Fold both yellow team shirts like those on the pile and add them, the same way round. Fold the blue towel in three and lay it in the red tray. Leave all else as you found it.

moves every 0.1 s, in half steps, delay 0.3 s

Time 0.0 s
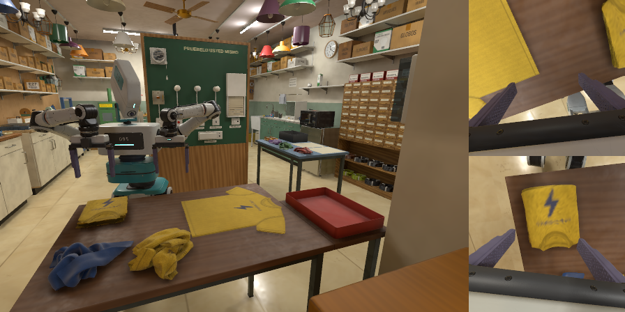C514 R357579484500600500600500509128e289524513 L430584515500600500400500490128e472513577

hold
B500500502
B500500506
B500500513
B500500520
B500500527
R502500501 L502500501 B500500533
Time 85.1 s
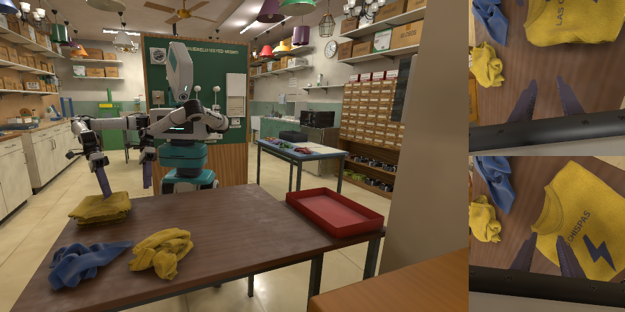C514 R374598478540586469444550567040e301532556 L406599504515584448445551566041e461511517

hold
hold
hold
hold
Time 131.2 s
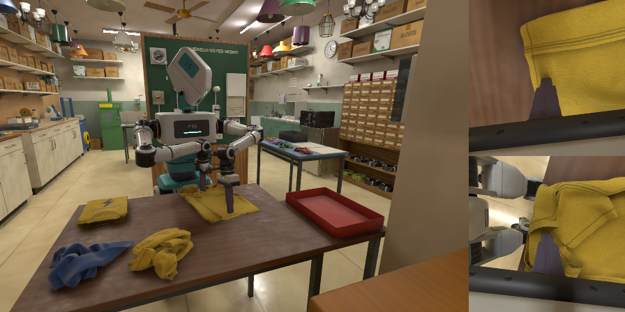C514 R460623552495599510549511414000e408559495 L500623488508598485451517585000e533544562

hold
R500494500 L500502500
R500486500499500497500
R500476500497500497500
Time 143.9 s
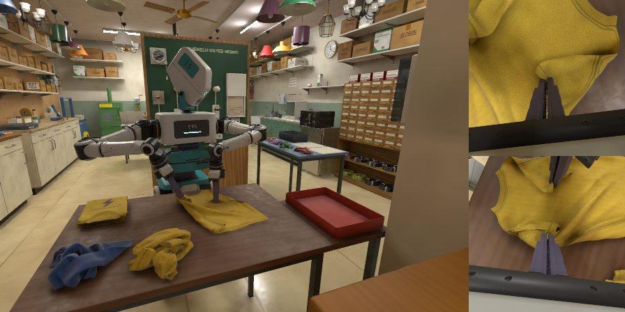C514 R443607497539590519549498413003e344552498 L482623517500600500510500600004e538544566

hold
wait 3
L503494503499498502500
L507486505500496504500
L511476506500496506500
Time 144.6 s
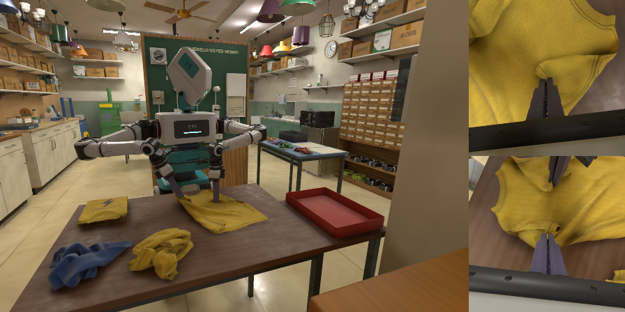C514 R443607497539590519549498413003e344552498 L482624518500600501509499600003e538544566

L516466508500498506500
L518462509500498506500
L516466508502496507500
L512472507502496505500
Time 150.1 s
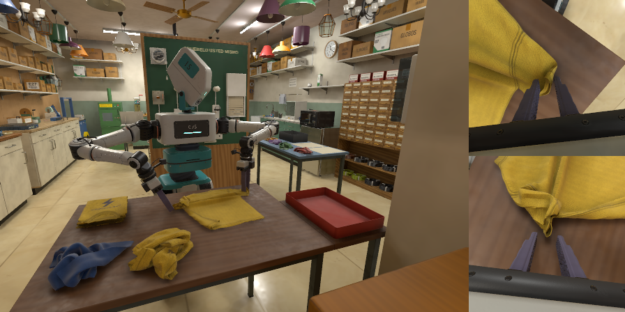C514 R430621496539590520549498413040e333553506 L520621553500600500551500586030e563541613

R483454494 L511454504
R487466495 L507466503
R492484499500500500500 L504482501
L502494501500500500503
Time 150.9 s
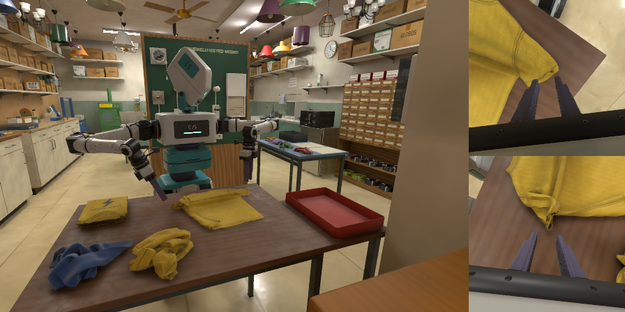C514 R424607495539590519549497413040e328548509 L523607554500600500551500586034e563537617

R505500498497496503500 L499502497499484502500
R508500495495492507500e520498482 L500502494499466502500
R517498489495492507500 L502502488499460504500
R526496486495492507497 L502502484499462504500
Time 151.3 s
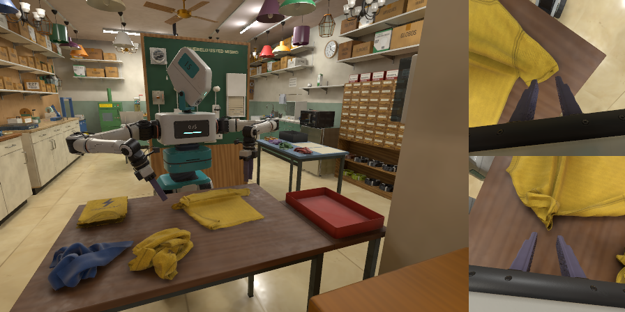C514 R425607494538590519550497414040e329548508 L523607553499600500547501588036e563537617

R534496483495492507500 L502502477499462504500
R540496479493492506500 L502502471499462504500
R545494476493492506500 L504504467499462504500e497498480
R550494476493492508500 L505504463499460504500e497494480
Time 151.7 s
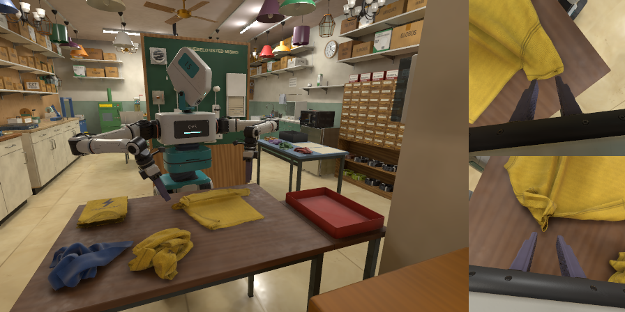C514 R430607492532593518556497417037e337549502 L524608550497600499519502598036e563537616

R552494475495492509500 L507504460499460504500
R555494474495492507500 L505504457499462504500
R555494472493492506497 L507504453497462503500
R553496473493492506500 L507506452497462503500
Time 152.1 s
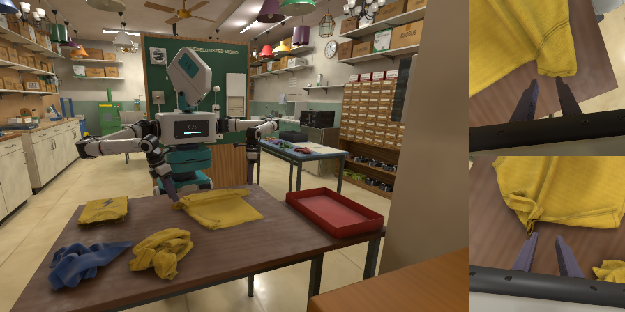C514 R441605486525595516561497421037e351551494 L525609542495600497489503599036e563537611

R552494475493492506500 L509506448499462504500
R549494478493492506495 L510506446499462504497
R543496478493492506500 L508506445499462504500
R537498480493492506500 L508506445497462501500
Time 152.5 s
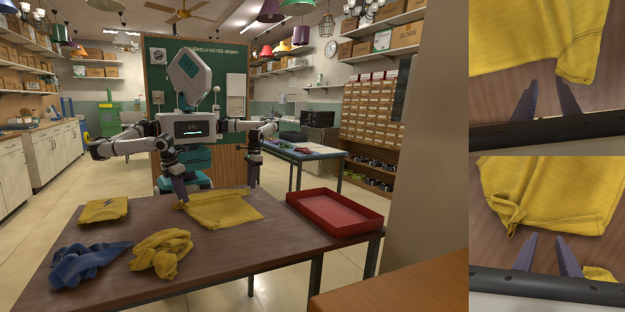C514 R452604481520597514566497425034e367550489 L526610531493600494460503592036e561538604

R535500481494492504500 L508506443497462501500
R532502484494492504500 L508506443497462503500
R532504484495492502500 L508506443499460504500e484498464
R533506485495494502500 L510506444499460504500
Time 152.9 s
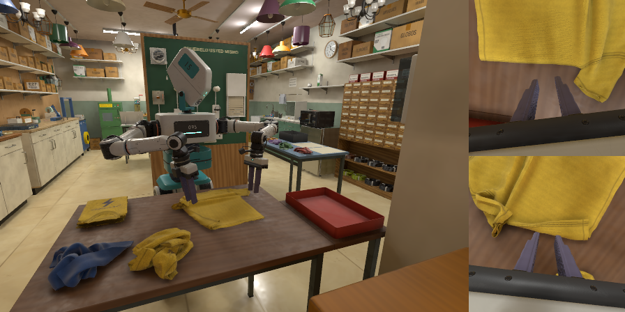C514 R461604476514598511571498430032e380548488 L528611519493599491436502577033e558539596

R533508485495494502500 L510506444497462503500
R533510485495492502500 L510506446497462503500
R532510484495492502500 L509504448497462503500
R532510484495494502500 L508504450497462501500
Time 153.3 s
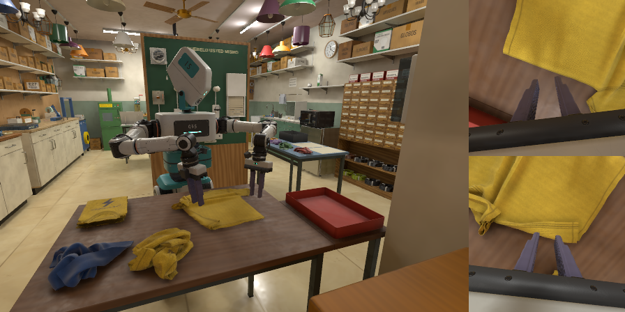C514 R468605473511599508575497434032e389547488 L530612507493599488416501554033e554540587

R532512484495494502500 L507506452499462502500
R529512485495492502500 L508506456499462504500
R526512486494492504500 L508504460497462503500
R526510488494492504500 L508504462497460503500e480496473
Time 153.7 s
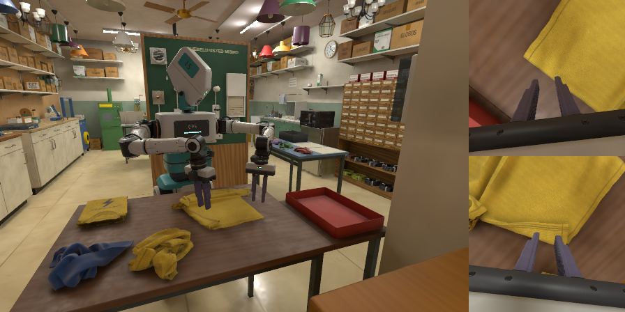C514 R475607469509599506578497438032e398547490 L532613496495599486404499528033e549541579

R523510489495492502500 L506502466499460504500
R519510490495494502500 L505502470497462501500
R516508491495494502500 L503502475497462501500
R513506494495492502500 L505502481499462504500
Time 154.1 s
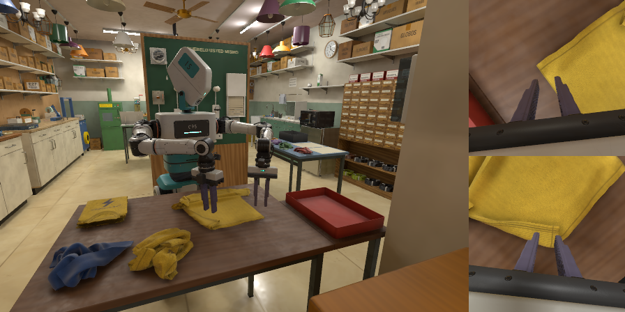C514 R481610467505600503582497443032e407546492 L534614488497599484400496498033e545541573

R508506495495492502500 L503502486499462504500
R506504496497494503500 L502502490499464504500
R501502498497496501500 L500500496499478502500
R500500500
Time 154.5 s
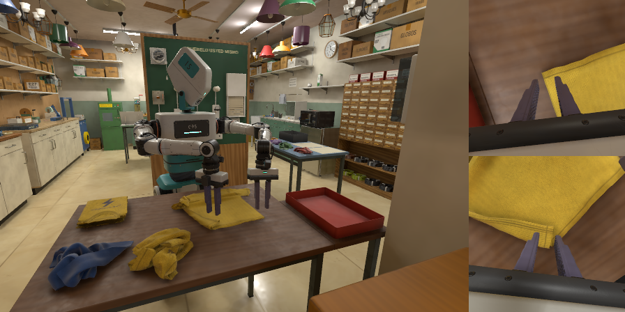C514 R483611465503600500585497448032e412546494 L535615484499598482405494469033e542542570

hold
L502500501
hold
hold
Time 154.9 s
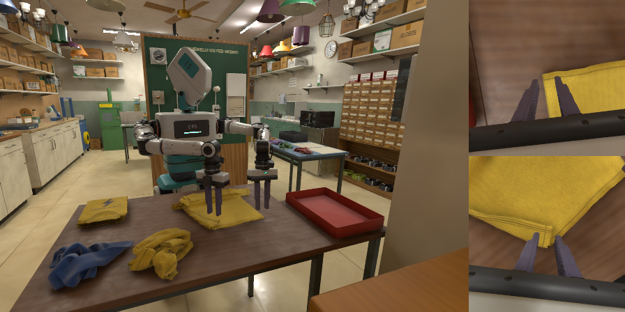C514 R484612465503600499586497449032e412546494 L534615483500598482409493460033e541542570

R500506500 L500506500
R503514499 L502512501
R504522500 L503518499
R506524500 L503520499
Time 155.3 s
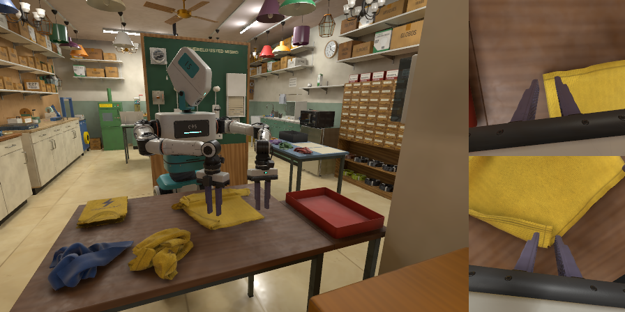C514 R484612465503600499586497449032e412546494 L535615483500598482408493460033e541542570

R504522500 L501520498
R504516501 L502516501
R502508501
hold
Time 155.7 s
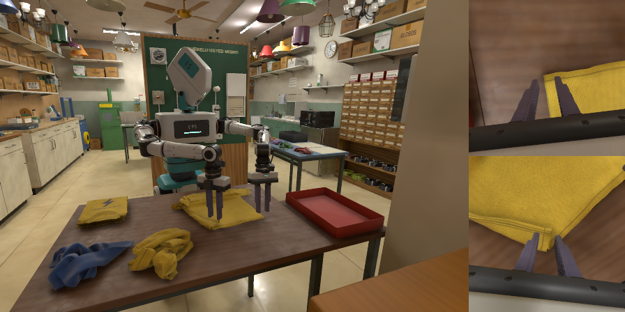C514 R485617465503600499586497449032e414548495 L535619483500598482408493460033e541545569

hold
R500512500501500503500 L500506500
R499524502 L498514499498500499500
R501530503501500503500 L498520499
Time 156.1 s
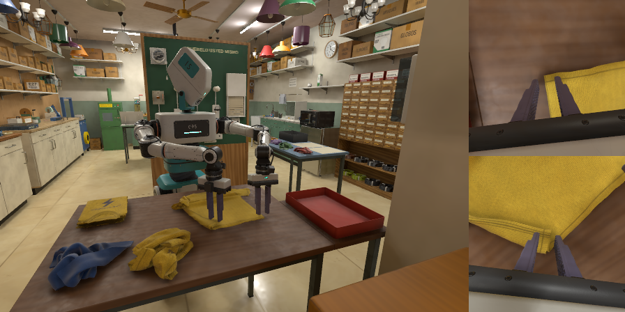C514 R485618465503600499586497449032e414549495 L535620483500598482408493460033e541545570

R501526503501500503500 L500518500
R499516502 L500512500
R500506500499500502492 L500504500500498500494
R500502500
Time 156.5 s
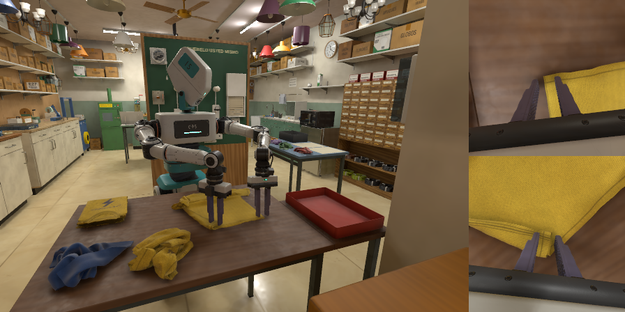C514 R485623465501600500586499449032e416550496 L535623483501598481408493460033e541546570

R497502501500498500490 L498504499500500500488
R496502500500500500496 L496504499
R495502502500500500490 L494504498500500500491
R495502502500500500494 L493504497
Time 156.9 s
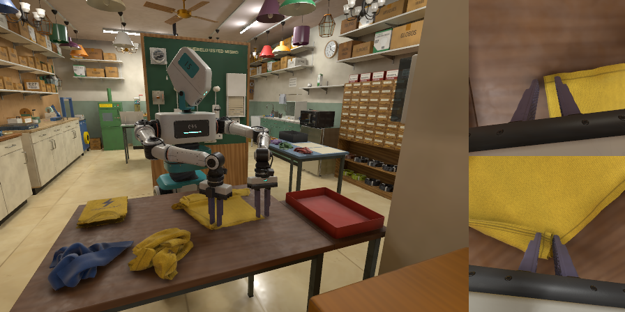C514 R485624466500600500586500450022e417551497 L535624483501598481409493460021e541547570

R495502502500500500497 L493504497500500500497
R492502504 L493504497
R492502504 L493504497500500500497e497494497
R492502504 L493504497
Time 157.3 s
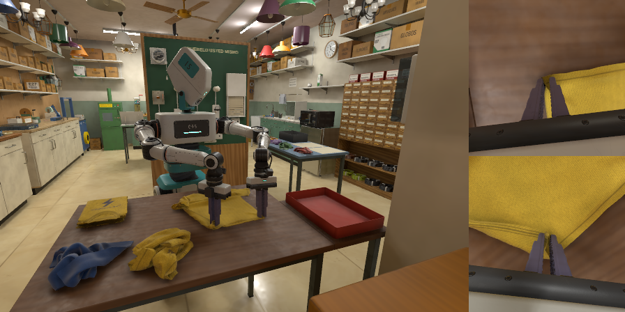C514 R484624466500600499586500450014e415551496 L534624482501598481409493460009e540547569

R495502502502500501495 L494504498
L494504498
R497502501
hold
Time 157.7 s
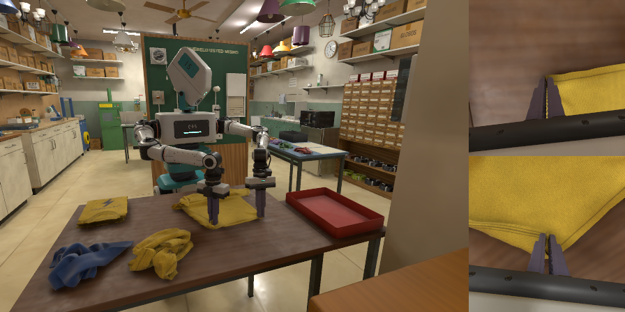C514 R482624467500600500586500450003e413551495 L533624482501598480409493460004e540546569

hold
L498504499
hold
hold
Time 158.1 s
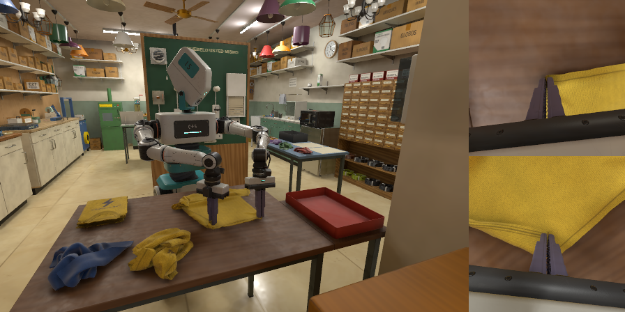C514 R482624467499600500586501450003e413551495 L532624482501598480409493460004e540546568

R503494497500508500500 L499498497
R507488492500516500500 L500492496
R511484487498518499500 L502488494
R514484486499518497500 L505488491
R518490481496520492500 L507492488496500499500
R519496477494520487500 L508496484494500498500
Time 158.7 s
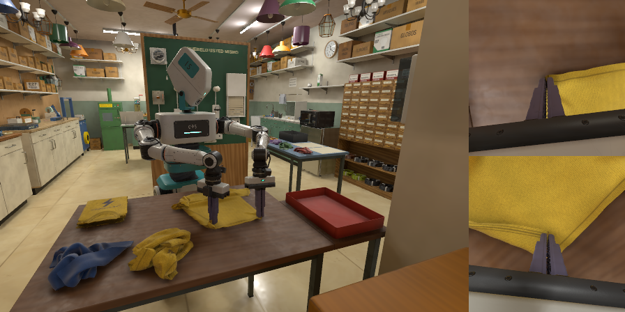C514 R483622466499600500582501443003e414551495 L532623481501598481409493460004e539546568

R521500474493522485500 L510498480493500497500
R524502470493522485500 L509498476491500496500
R526502469493520485500 L512498474491500495500
R526502469493520485500 L512498473491500495500
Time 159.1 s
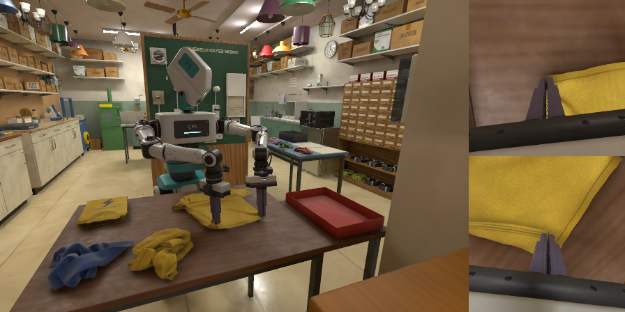C514 R487620461507600496571492430003e414550496 L534621477502597477409493460004e538545567

R521502472493522485500 L512498474491500496500
R520502475493522485500 L511500476491500496500
R516500480491520484500 L509500482491500496500
R512500485493518485500 L502500488493500497500
